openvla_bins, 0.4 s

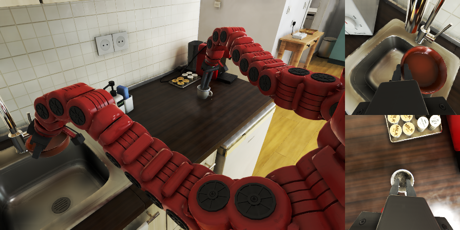R 165 -153 1073, -13 68 72, 86 -28 43, 18. L -407 114 626, -57 59 57, 6 -67 74, 7. Camera 1459, 1 -82 -57

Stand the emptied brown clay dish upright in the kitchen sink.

131 112 117 128 128 128 184 128 154 145 128 128 128 0
